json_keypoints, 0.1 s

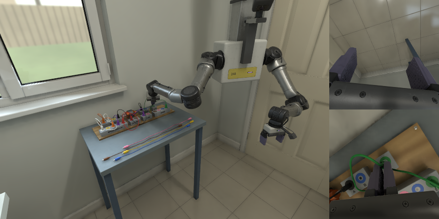R -35 -629 887, -52 -4 -85, -6 100 -2, 5. L 449 8 765, 0 0 -100, 0 -100 0, 94. Base. Camera 1133 -692 1371, -90 12 -43, 15 99 -5
{"right": {"points": [28.1, -624.0, 989.5, -34.2, -641.3, 887.7, -35.6, -616.7, 887.3]}, "left": {"points": [448.5, 8.4, 885.5, 448.5, -48.6, 765.4, 448.5, 65.4, 765.5]}, "base": [0.0, 0.0, 0.000]}

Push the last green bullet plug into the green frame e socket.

{"right": {"points": [27.9, -622.9, 982.6, -34.3, -638.0, 880.7, -35.4, -618.0, 880.3]}, "left": {"points": [448.6, 8.3, 885.5, 448.5, -48.7, 765.5, 448.5, 65.3, 765.5]}, "base": [-0.1, -0.1, 0.000]}
